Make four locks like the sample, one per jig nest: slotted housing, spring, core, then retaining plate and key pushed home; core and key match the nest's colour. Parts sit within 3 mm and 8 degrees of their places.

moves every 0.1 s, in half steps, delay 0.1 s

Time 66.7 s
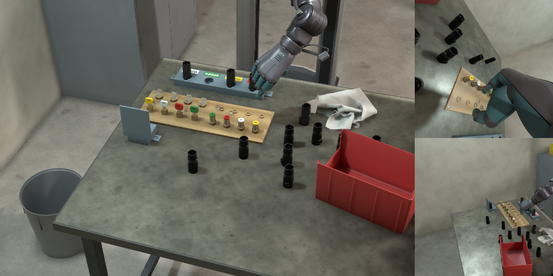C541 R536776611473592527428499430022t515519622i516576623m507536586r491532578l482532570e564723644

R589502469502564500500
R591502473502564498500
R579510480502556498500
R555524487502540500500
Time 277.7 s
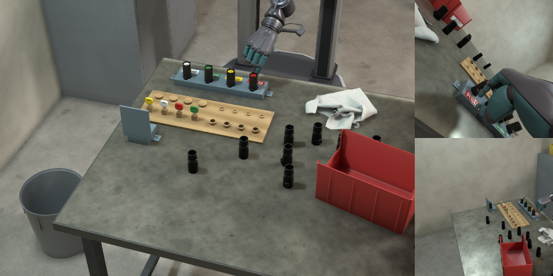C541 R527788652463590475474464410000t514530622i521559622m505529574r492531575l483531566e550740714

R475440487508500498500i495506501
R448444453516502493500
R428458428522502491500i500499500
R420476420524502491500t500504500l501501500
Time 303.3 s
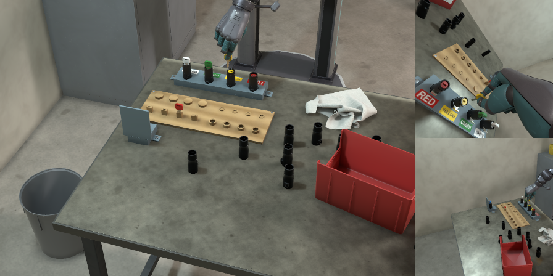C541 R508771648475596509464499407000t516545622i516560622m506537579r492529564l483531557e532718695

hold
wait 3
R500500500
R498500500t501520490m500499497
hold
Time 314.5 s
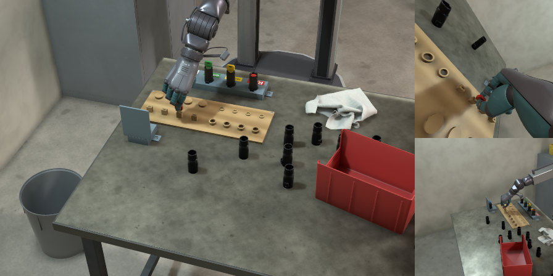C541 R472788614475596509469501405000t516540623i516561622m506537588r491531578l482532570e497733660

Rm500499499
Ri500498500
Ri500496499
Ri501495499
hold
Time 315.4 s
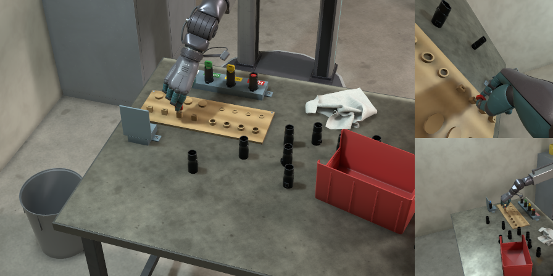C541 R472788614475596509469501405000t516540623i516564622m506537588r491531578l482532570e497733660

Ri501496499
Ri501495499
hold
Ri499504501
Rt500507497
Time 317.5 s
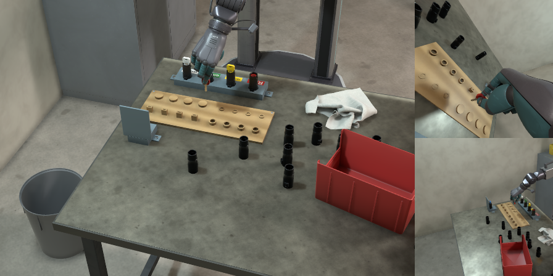C541 R496772627475596508468500405000t516545622i516560622m506537582r492528566l483531557e522718675

R586484546502502500500
R586484546502502500500
R586490544
R580498542500502498500
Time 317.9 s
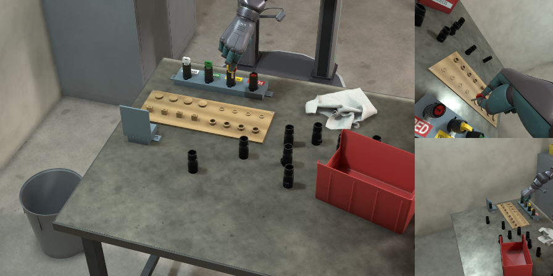C541 R515769637475596509466500406000t516545622i516560622m506537582r492528564l483531557e538715685

R558512529
R531526516502502500500
R508524506
hold
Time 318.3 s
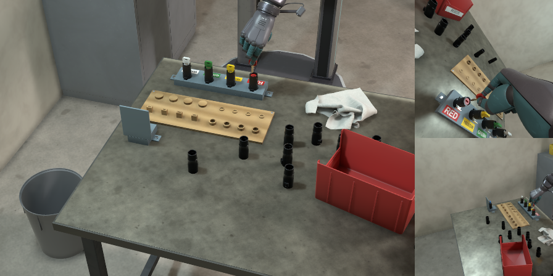C541 R525772643475596510464500407000t516545622i516560622m506537582r492528564l483531557e546718690

R498502498
hold
hold
R498500500498498500500
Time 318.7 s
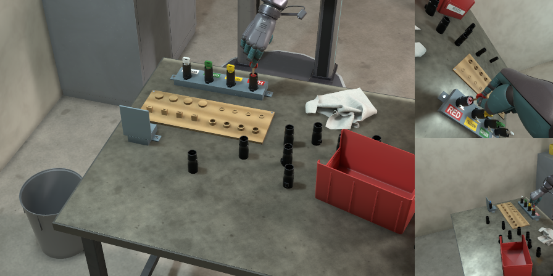C541 R525772643475596510464500407000t516545622i516560622m506537582r492528564l483531557e546719689

R500502502494496502500
R500506504494496502500
R498508502
R498508500
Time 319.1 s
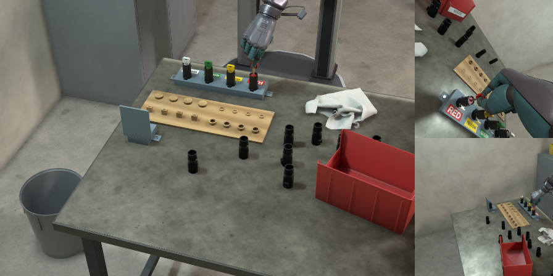C541 R526773643473596506467497406000t516545622i516560622m506537582r492528564l483531557e546720692

R498510498
R498510498
R498512500
R498512500
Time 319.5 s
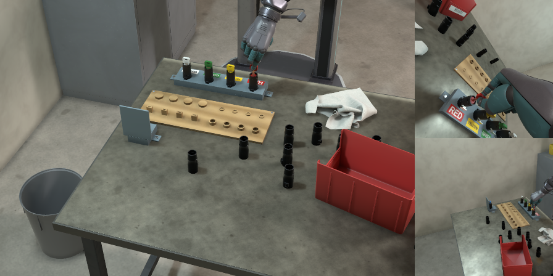C541 R526775643473596506467497406000t516545622i516560622m506537582r492528564l483531557e546722691

R498514500
R498514498
R498514498
R498514500
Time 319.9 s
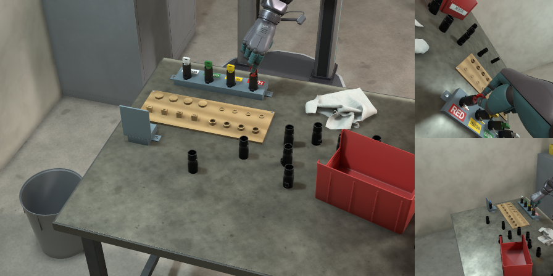C541 R526778643474596506467497406000t516545622i516560622m506537582r492528564l483531557e546724691

R498498500
hold
hold
hold
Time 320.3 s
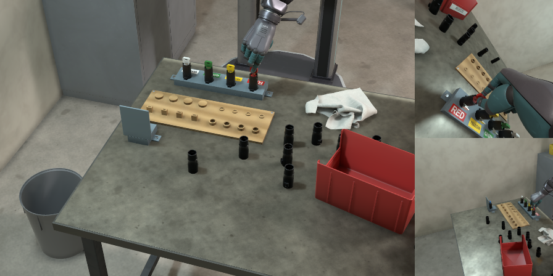C541 R526777643474596506466497406000t516545622i516561622m506537582r492528564l483531557e546723691

hold
hold
R498502498
R498506498
R498510500
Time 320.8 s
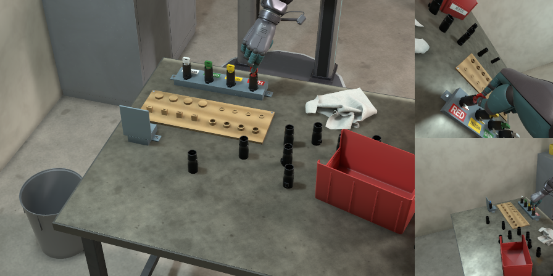C541 R526777643474596506467497406000t516545622i516561622m506537582r492528564l483531557e546723691

R498514500
R498516500
R496518500m500499496r500501498
R496514498
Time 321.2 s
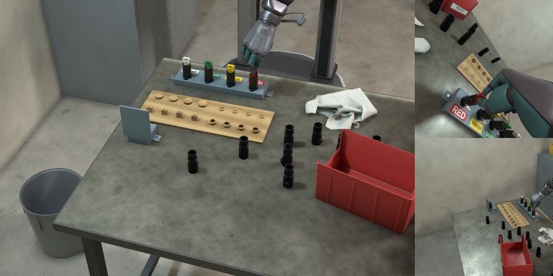C541 R526779643474596506467497406000t516545622i516561622m506537582r492528564l483531557e546725691

hold
hold
R498504498t501511496i502491498m500499498r500500499
R498500498t500502500i500498500m500499500r499500500l501500500
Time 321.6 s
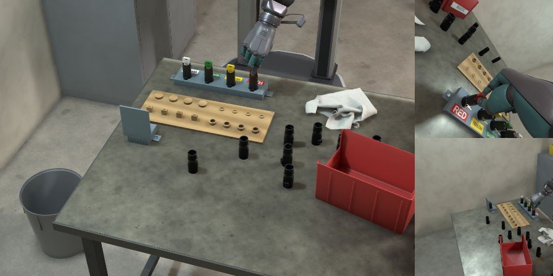C541 R526779643473596506467497406000t516545622i516561622m506537580r492529564l483531557e546725691

Rt500499500i500501500m500500501r500499500l500499500
R498502500r500500499l500500501
Rt500500499i500501500r500500499l500500501
Rt500500499i500501500l500501500
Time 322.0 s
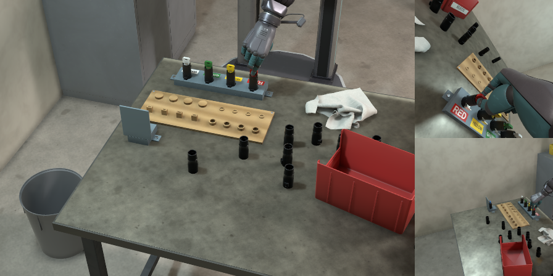C541 R526779643474596506467497406000t516543622i516562622m506538581r492528564l483531557e546725691

Rt500496499i499504500m500500499
Rt500488500i499508501m500499501r500500504l500501504
Rt499485500i499508501r499501509l500500508
Ri500504500r499501509l500500510
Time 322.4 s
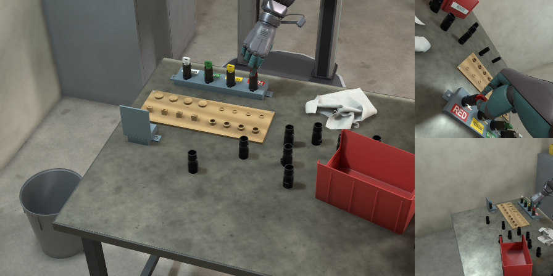C541 R526779643474596506467497406004t516533622i515569623m506537582r492529568l482532560e546725691

Rt499495500m500500501r499501505l500500506
R498496498i500498500m500500502r500501503
R498476500i500498500r500501503l500501502
R496458502i500498500r500501503l500501502
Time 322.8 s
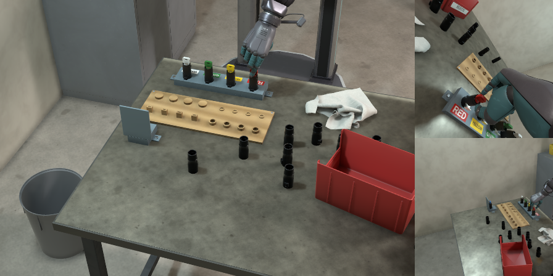C541 R526777643474596506466497406009t515528622i515569623m506537584r492530574l482532566e546723691

R486456509m500500501r500501503l500501502
R477460515m500500501l500500504
R465456522m500500501
R459452526m500500501
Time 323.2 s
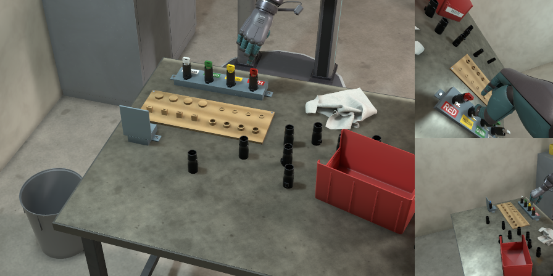C541 R521768646474596506467497406009t515528622i515568623m506537585r492531578l482532570e543715695

R463458524m500500501
R473468517m500500501
R484484509m500500501
hold
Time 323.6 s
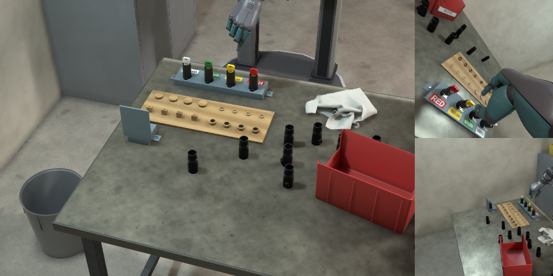C541 R516761650474596506467497406009t515528622i515568623m506537586r492531578l482532570e538709699

hold
hold
hold
hold
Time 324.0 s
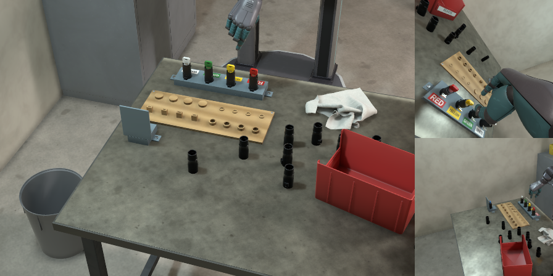C541 R516761650474596506467497406009t515528622i515568623m506537586r492531578l482532570e538709699

hold
hold
hold
hold
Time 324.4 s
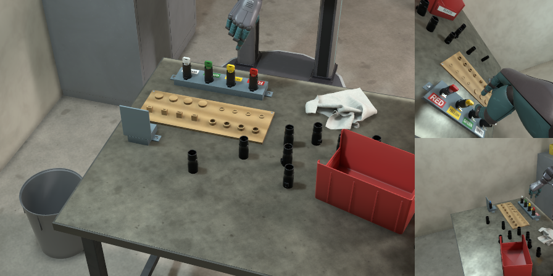C541 R516761650474596506467497406009t515528622i515568623m506537586r492531578l482532570e538709699

done
